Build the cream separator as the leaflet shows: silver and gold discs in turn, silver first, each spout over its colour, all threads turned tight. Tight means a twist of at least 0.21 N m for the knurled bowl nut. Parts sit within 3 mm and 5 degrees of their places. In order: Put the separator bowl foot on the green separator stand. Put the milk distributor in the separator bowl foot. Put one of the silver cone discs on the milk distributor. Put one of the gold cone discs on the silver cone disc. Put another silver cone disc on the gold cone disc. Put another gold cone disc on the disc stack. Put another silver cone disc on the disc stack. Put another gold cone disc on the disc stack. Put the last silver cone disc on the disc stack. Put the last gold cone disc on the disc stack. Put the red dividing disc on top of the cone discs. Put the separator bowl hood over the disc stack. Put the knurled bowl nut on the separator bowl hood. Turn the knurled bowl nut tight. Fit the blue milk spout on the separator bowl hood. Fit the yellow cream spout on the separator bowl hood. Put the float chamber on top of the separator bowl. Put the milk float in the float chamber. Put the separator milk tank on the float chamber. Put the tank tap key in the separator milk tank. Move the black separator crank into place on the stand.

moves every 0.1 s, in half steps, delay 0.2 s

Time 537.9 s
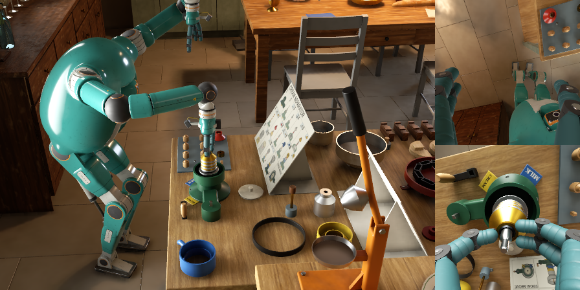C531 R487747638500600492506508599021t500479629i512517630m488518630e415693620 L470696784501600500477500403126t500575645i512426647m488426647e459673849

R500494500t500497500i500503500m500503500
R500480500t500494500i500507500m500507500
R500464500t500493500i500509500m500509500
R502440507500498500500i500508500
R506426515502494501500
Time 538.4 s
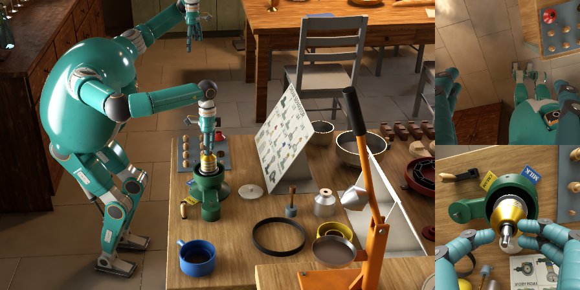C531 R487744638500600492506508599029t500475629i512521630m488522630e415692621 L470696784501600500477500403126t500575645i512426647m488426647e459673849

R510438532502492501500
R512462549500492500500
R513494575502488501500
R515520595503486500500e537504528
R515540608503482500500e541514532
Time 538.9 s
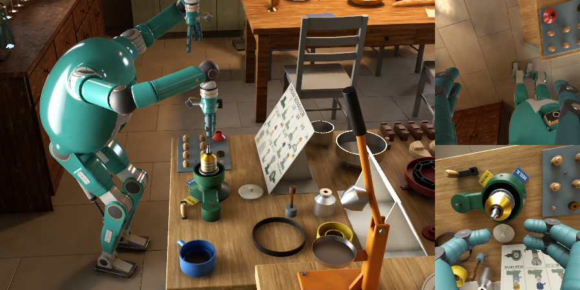C531 R489730646500600493501507600040t500471629i512528630m488527630e419687624 L470696784501600500477500403126t500575645i512426647m488426647e459673849

R514548612503480500500e543520536
R511556613504480501500e543524538
R511554610506480499500
R508560610504478501500
R509556609503478500500
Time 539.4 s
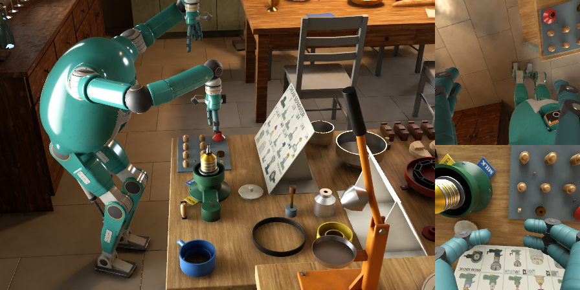C531 R492742676501600496483504599040t500471629i512528630m488528630e430691633 L470696784501600500477500403126t500575645i512426647m488426647e459673849

R508558610503480500500
R508558610504480501500
R507560607504482501500e539530569
R506562606503484500500
R506560603503486500500
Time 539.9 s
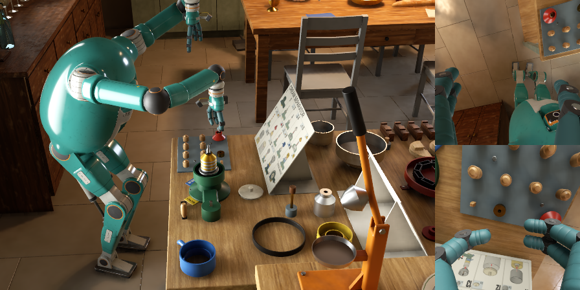C531 R494757705500600499465501594040t500471629i512528630m488528630e442700649 L470696784501600500477500403126t500575645i512426647m488426647e459673849

R506558596503488500500
R504550573
R502540551
R501530527
R501522508
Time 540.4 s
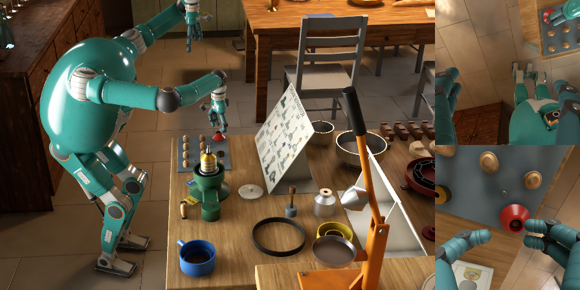C531 R495772729500600500456500590040t500471629i512528630m488528630e450709668 L470696784501600500477500403126t500575645i512426647m488426647e459673849

R501512498
hold
hold
R500500500
R500502500t500506500i500496500m500496500
R500508500t500507500i500495500m500495500
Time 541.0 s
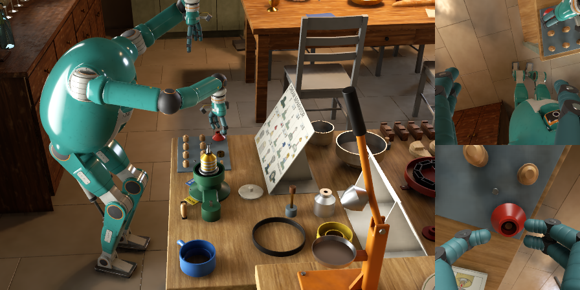C531 R496776731500600500456500590040t500471629i512528630m488528630e450712672 L470696784501600500477500403126t500575645i512426647m488426647e459673849

R500516500498498499500
R499518502i500495500m500495500
R499514502500498500500i500495500m500495500
R500508500500498500500t500501500
Rt500502500i500495500m500495500
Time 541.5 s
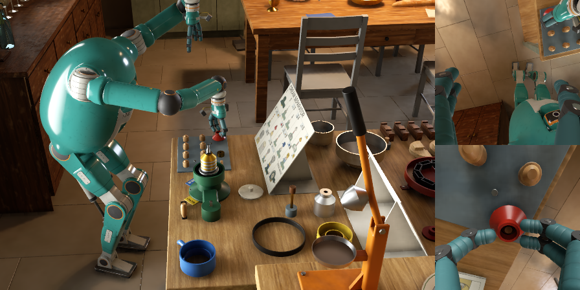C531 R495779732501600500455500589028t500477629i512522630m488522630e450713672 L470696784501600500477500403126t500575645i512426647m488426647e459673849

Rt500503500i500495500m500495500
Rt500499500
Rt500500499i500500499m500500499
Rt500503498i500499499m500499499
Rt500507497i500498498m500498498
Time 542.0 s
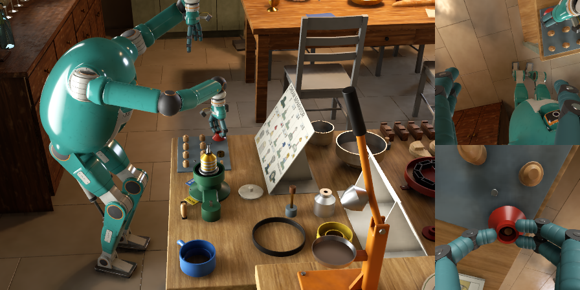C531 R495780732501600500454500589023t500478630i512517631m488517631e450714672 L470696784501600500477500403126t500575645i512426647m488426647e459673849

R500498500t500506498
R500488500t500506498i500495498m500495498
R500476497
R499466486500502500500e498474483
R500460469500504500500
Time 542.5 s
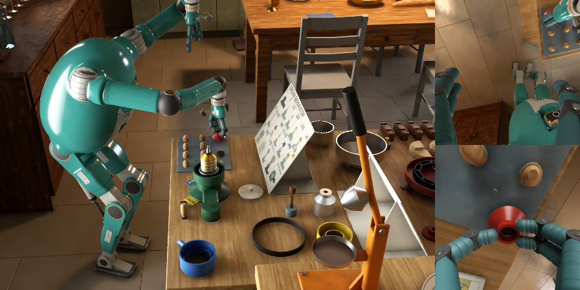C531 R495779731500600500454500589021t500480629i512518630m488518630e450713672 L470696784501600500477500403126t500575645i512426647m488426647e459673849

R498446446500508500500
R496430424500514500500
R494420410500518500500
R492420403502522501500
R491422401500526503500e463454428
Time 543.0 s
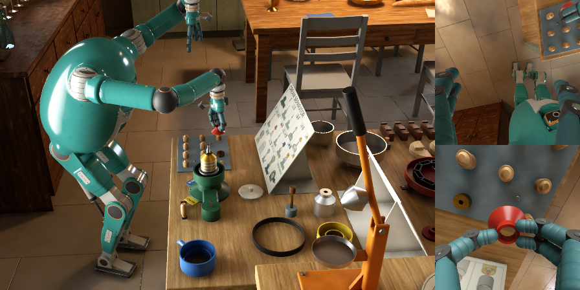C531 R495764718501600500462501592021t500480629i512518630m488518630e448706661 L470696784501600500477500403126t500575645i512426647m488426647e459673849

R492422397499528502500
R493424396500528500500
R491430394500530500500
R491432391500530500500
R491436389499528502500
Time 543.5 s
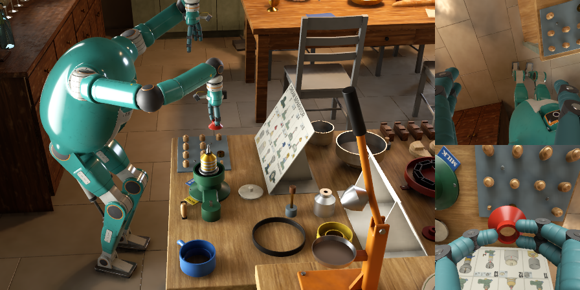C531 R493743691501600500485500599021t500480629i512518630m488518630e438695642 L470696784501600500477500403126t500575645i512426647m488426647e459673849

R489442385499528502500e452470455
R487452383500526500500e449472458 Le500500500
R484464381500522500500e446480458
R484474381500518500500
R484502394499514502500
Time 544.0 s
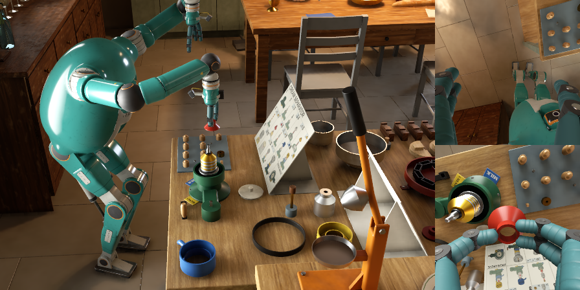C531 R490729663501600500509500600021t500480629i512518630m488518630e425687629 L470696784501600500477500403126t500575645i512426647m488426647e459673849

R489516413500508500500
R494526448500504500500
R496526476
R499518494
hold
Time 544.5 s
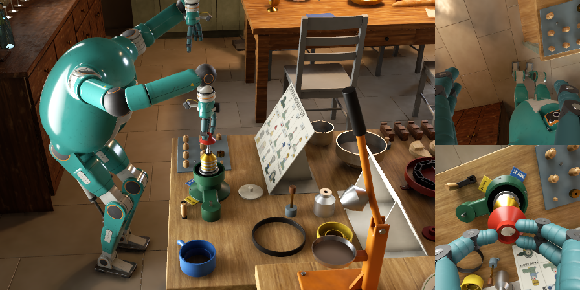C531 R486730638501600501520499598021t500480629i512518630m488518630e415687621 L470696784501600500477500403126t500575645i512426647m488426647e459673849

hold
hold
R500510503
R502524504501500498500
R500540503
R500548500
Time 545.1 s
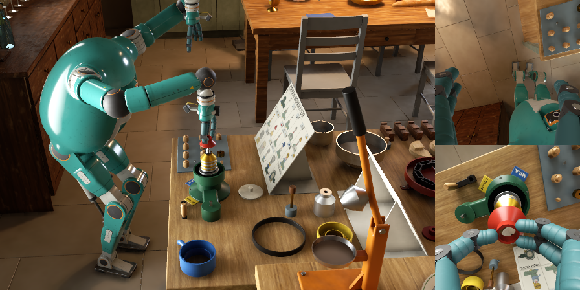C531 R486733638501600501520499598021t500480629i512518630m488518630e414688621 L470696784501600500477500403126t500575645i512426647m488426647e459673849

R500544500
R500532500
R500522500
R500516500t500504499m500494497
R500508500
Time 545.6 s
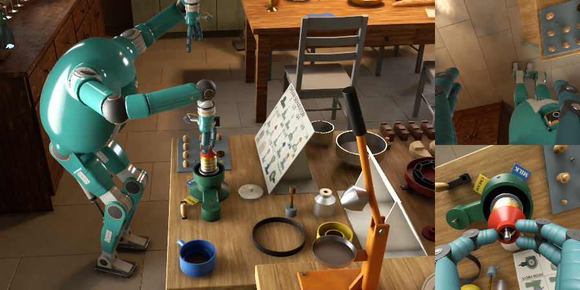C531 R487743638501600501520498598021t500480629i512518630m488518630e413693619 L470696784501600500477500403126t500575645i512426647m488426647e459673849

hold
R500500500
hold
Rt500504499i500496499m500496498
Rt500501500i500499500m500499500
R500498500t500499500i500501500m500501500
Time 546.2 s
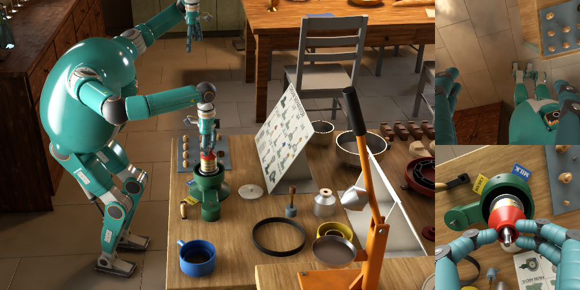C531 R487745638502600501520498598021t500479629i512517630m488517630e413694619 L470696784501600500477500403126t500575645i512426647m488426647e459673849

Rt500498500i500502500m500502500
R500494500t500496500i500504500m500504500
R500484500t500496500i500505500m500505500e499484502
R497470503t500489501i500512500m500513500e499482502
R487456515t500487507i500519511m500520511e493480499
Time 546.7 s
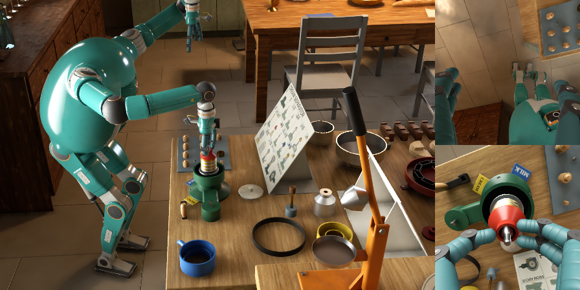C531 R487744638501600501520498598027t500476630i512520631m488520631e413694619 L470696784501600500477500403126t500575645i512426647m488426647e459673849

R473446532t500478515i500521515m500521515
R457436552t500477514i500524514m500523514
R442438567i500515506
R435440576499500502500i500510502m500510502
R432446579
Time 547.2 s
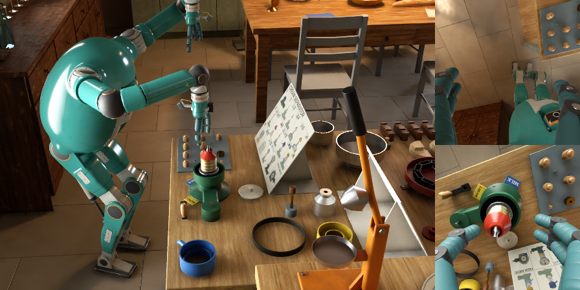C531 R480731647502600501520499598081t500451644i512548646m488548646e411688619 L470696784501600500477500403126t500575645i512426647m488426647e459673849

R430450582
R430456582500500503500t500499499e498468509
R438462576t500499500
R447468565
R463478545
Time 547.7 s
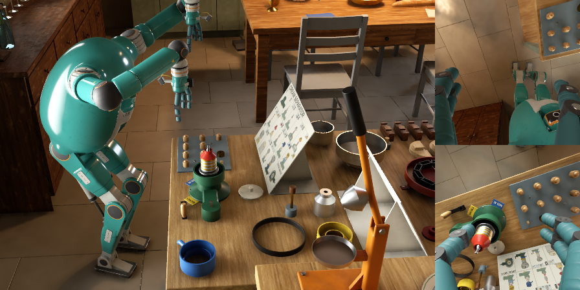C531 R461717667501600499520500598092t500445645i512554647m488554646e407680619 L470696784501600500477500403126t500575645i512426647m488426647e459673849

R478488526
R490494512
hold
hold
hold
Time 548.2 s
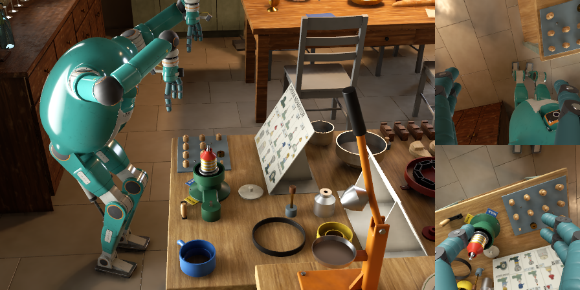C531 R454713676501600500520500598093t500444646i512554647m488554646e408677620 L470696784501600500477500403126t500575645i512426647m488426647e459673849

R500500500 B500499501
B500497503
B500494507
B500491510
B500488514
B499485518
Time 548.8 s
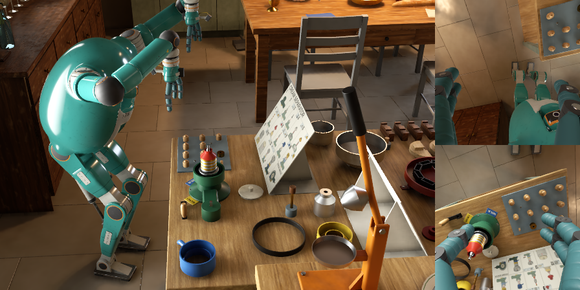C531 R454713676501600500518500598093t500444646i512554647m488554646e409677620 L469696784501600500479500402126t500575645i512426647m488426647e458673848

B499481521
B500478524
B500476527
B500474530
B500472533
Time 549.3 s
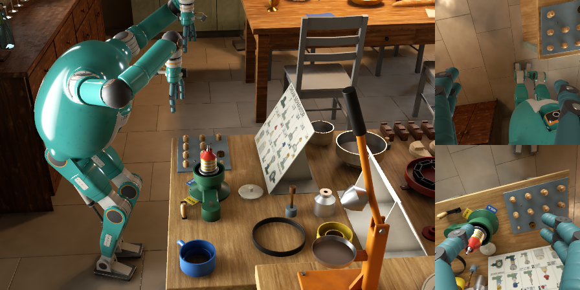C531 R457713673501600500511500599093t500444646i512554647m488554646e416677614 L463696783501600500486500401126t500575645i512426647m488426647e448673846

B500469535
B500467537
B500465539
B500464541
B500463543
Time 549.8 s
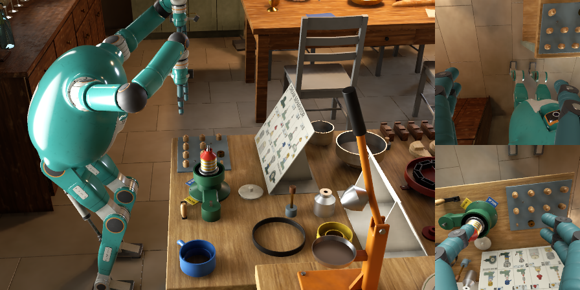C531 R463713670501600500498500600093t500444646i512554647m488554646e429677607 L455696779501600500499500400126t500575645i512426647m488426647e433673840

B500462544
B500461545
B500460545
B500460546
B500460546
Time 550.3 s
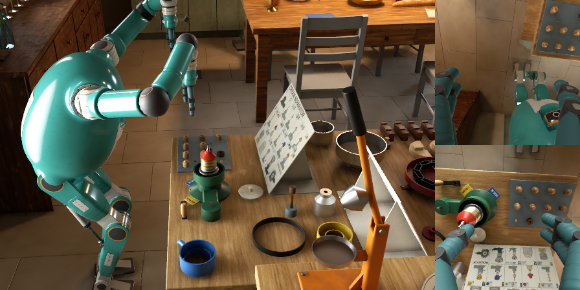C531 R471713667501600500482500598093t500444646i512554647m488554646e448677599 L445696774501600500515500401126t500575645i512426647m488426647e413673831

B500460546
B501461545
B501462544
B500462543
B500463541
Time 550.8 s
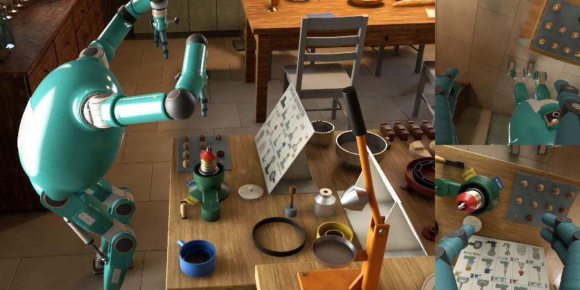C531 R479713665501600500465500594093t500444646i512554647m488554646e468677595 L436696766501600501532500405126t500575645i512426647m488426647e395673817

B500465539
B500467538
B500469536
B500471534
B499473531
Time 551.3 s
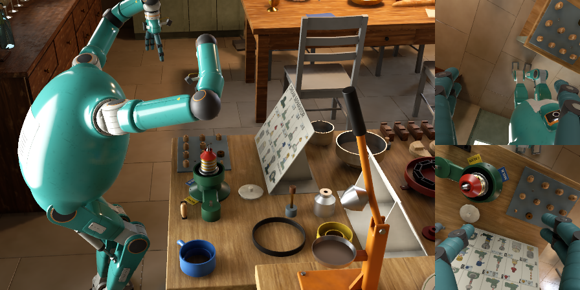C531 R487713665501600500452500588093t500444646i512554647m488554646e487677593 L429696758501600501546500411126t500575645i512426647m488426647e381673802

B499476528
B500478525
B500481521
B500484518
B500487515
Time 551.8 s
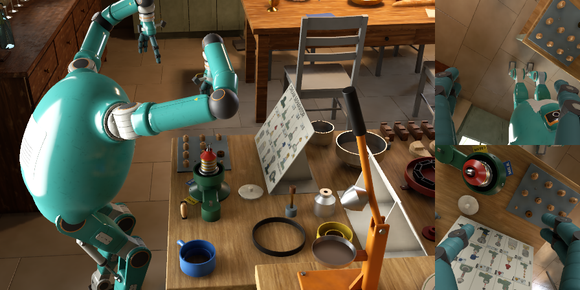C531 R493713665501600501443500582093t500444646i512554647m488554646e501677594 L425696752501600501555500416126t500575645i512426647m488426647e372673789

B500490511
B499493508
hold
hold
hold
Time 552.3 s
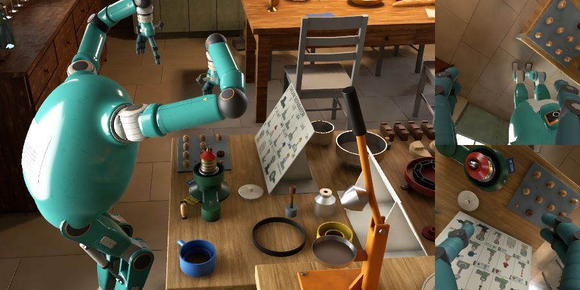C531 R495713666500600501439500579093t500444646i512554647m488554646e507677595 L424696749501600501559500419126t500575645i512426647m488426647e368673783

hold
hold
hold
hold
hold
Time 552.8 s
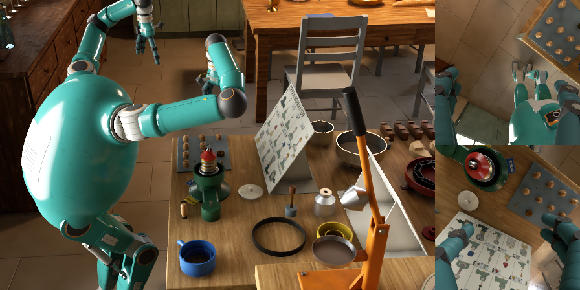C531 R495713666501600501439500579093t500444646i512554647m488554646e507677595 L424696749501600501559500419126t500575645i512426647m488426647e368673783

Rt500499500i500502500m500501500
Rt500494501i500506501m500506501
Rt500489501i500513501m500512501
Rt500485500i500516500m500512501
Rt500486499i500513499m500514499
Rm500509499
hold
Ri500501500
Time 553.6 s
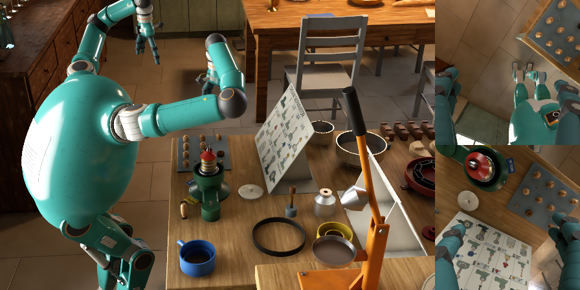C531 R495713666501600501439500579124t500429646i512571647m488568647e507677595 L423696749501600501559500419126t500575645i512426647m488426647e368673783

Ri500501500
R507504495500502500500t500509500i500491500m500491500
R519510487500504500500t500512500i500487500m500487500
R533518476499516502500t500512500i500488500m500488500
R548526467497534503500t500509500i500489500m500489500
